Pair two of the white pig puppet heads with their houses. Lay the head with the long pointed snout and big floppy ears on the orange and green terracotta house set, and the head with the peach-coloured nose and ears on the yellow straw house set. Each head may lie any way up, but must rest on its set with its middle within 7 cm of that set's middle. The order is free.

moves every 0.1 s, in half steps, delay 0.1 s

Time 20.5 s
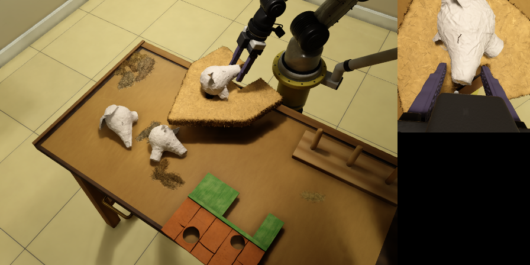C556 R519706446464593490471500596053e594599466

R508480503500500500503
R511458506
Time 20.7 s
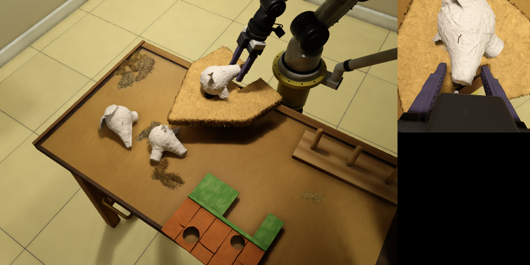C556 R519706446464593490471500596053e594599466

R502436507500502500500
R484424508500504500500
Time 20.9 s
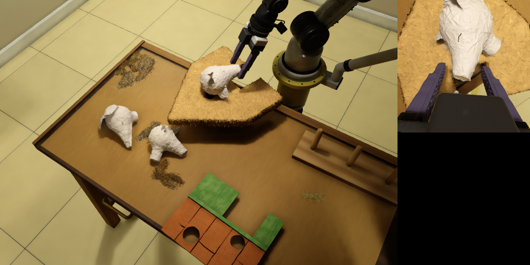C556 R521702446464593489471500596056e599599468

R448436505501506498500
R415458503504504498500
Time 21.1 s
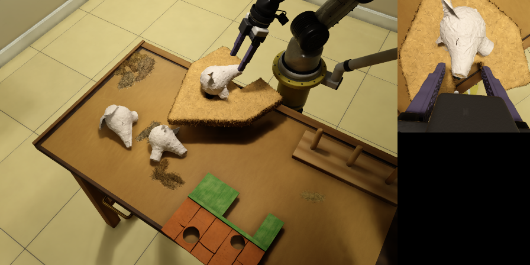C556 R519693447464593490472500596056e604599468

R399476501
R394486500504498501500
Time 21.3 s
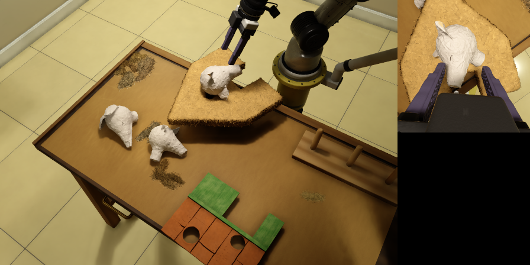C556 R510688447465593492474499597056e596596465

R394496497505496504500
R396504494505494506500
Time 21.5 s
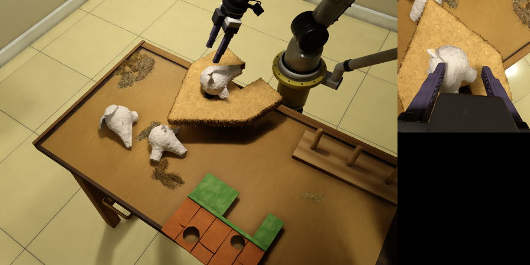C556 R499687447465593493473497596056e584594463

R396516491504492505500
R399526488501490506500
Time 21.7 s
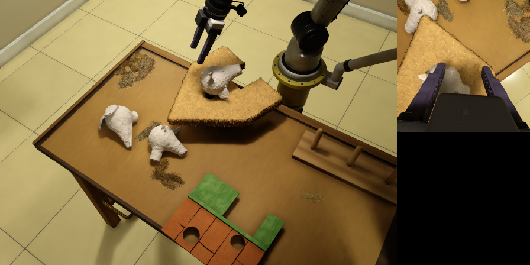C556 R487687447463593494471495596056e573593461

R404538484498488506500
R411548482495488506500
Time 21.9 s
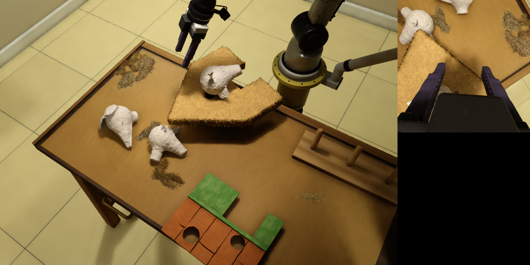C556 R476690446463592493468494594056e562595459

R417558480494488505500
R421566478494486505500
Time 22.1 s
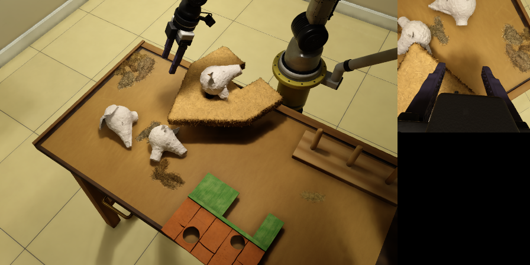C556 R466695444462592490463495593056e551597458

R430574476494486505500
R438580475494486505500
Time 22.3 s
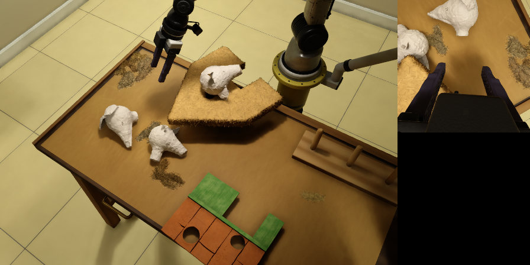C556 R457702441461591485459497591056e540602457

R447576477495488506500
R457568480496490505500
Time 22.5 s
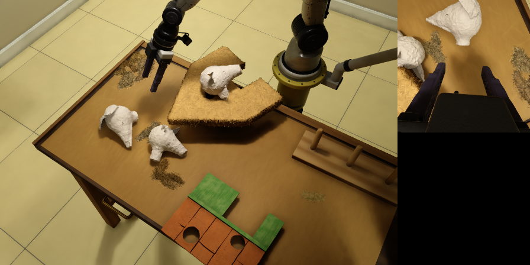C556 R450711439461590481454498589056e531608456

R472552484498494503500
R483536489
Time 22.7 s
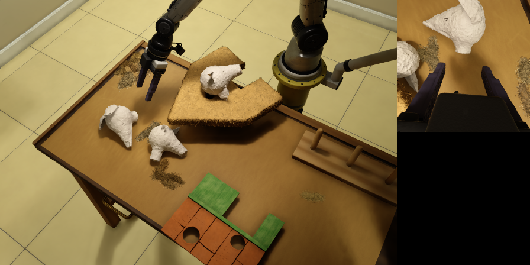C556 R445719436460589479451499587056e525614456

R492516494
R498506499
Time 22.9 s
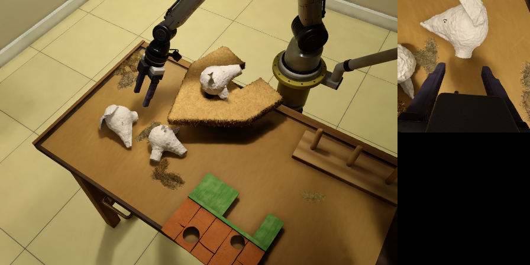C556 R443723435460589478450499586056e522617455

hold
hold
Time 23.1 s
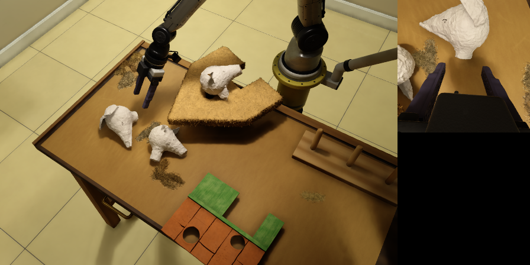C556 R443724435460589478450499587056e521618455

R491516496
R482536491
